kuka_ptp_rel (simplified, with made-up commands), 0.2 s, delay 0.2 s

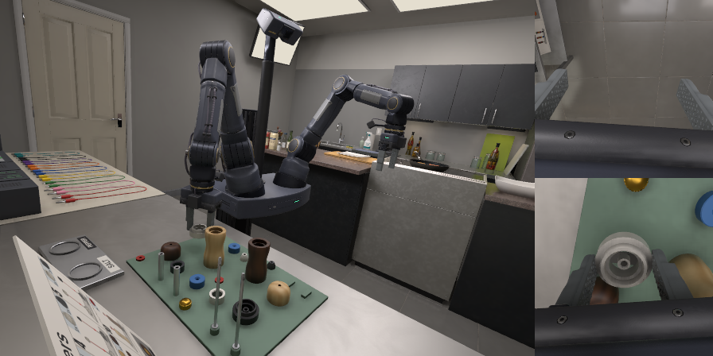R joints 36 8 -21 128 -18 29 21, 213 -447 932, 0 -1 -100, 89 45 0, 54. L joints -14 24 1 84 -20 78 20, 482 168 1139, 0 0 -100, 0 100 0, 110. Torso joints 573. Base. Camera 837 -842 1291, -67 70 -25, 70 70 11

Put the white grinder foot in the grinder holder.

R: PTP_REL {A1 7.36, A2 2.60, A3 2.42, A4 -7.88, A5 4.33, A6 4.37, A7 -5.22}
R: GRIP(44.3)
L: PTP_REL {A1 0.00, A2 -0.09, A3 0.00, A4 0.17, A5 -0.01, A6 -0.10, A7 0.03}
